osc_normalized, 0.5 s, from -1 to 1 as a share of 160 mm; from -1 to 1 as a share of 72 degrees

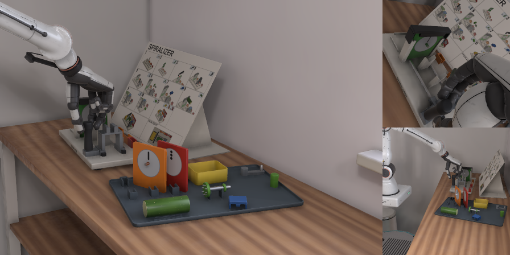R 552 187 937, 0 -1 -100, 85 53 -1, 33, tips 21 39 176, 34 94 178, 9 94 177, -14 57 94, -31 55 84. Base. Camera 74 -1493 1450, 42 86 -29, 90 -43 2

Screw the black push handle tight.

[0.010, 0.003, 0.003, 0.004, 0.002, 0.359, 0.52, 0.000, 0.000, 0.000, 0.000, 0.000, 0.000, 0.000, 0.000, 0.000, 0.000, 0.000, 0.000, 0.000, 0.000, 0.000, 0.000, 0.000, 0.000]
